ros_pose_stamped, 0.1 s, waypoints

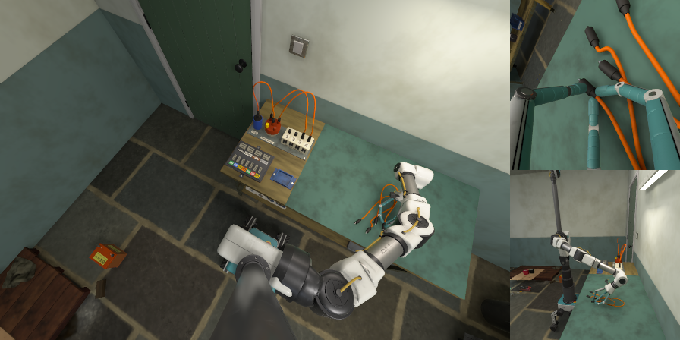R 461 -519 13, -71 -7 -71, 70 6 -71, 12, tips 0 -20 199, 8 2 196, -9 3 196. Base. Camera 43 17 1070, 32 18 -93, 47 -88 -1
pose: {position: {x: 0.4608, y: -0.5192, z: 0.0131}, orientation: {x: -0.623, y: -0.681, z: 0.284, w: 0.258}}
gripper: {position: 0.0123}
thumb: {thumb_x: 0.0000, thumb_y: -0.0200, thumb_z: 0.1992}
index: {index_x: 0.0083, index_y: 0.0024, index_z: 0.1959}
middle: {middle_x: -0.0086, middle_y: 0.0025, middle_z: 0.1957}
base: {forward: 0.0000, left: 0.0000, turn_left: 0.000}

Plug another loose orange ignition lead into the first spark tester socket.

pose: {position: {x: 0.4607, y: -0.5200, z: 0.0132}, orientation: {x: -0.623, y: -0.681, z: 0.284, w: 0.258}}
gripper: {position: 0.0000}
thumb: {thumb_x: 0.0000, thumb_y: -0.0190, thumb_z: 0.1991}
index: {index_x: -0.0056, index_y: -0.0017, index_z: 0.1900}
middle: {middle_x: 0.0050, middle_y: -0.0019, middle_z: 0.1897}
base: {forward: 0.0000, left: 0.0005, turn_left: 0.000}
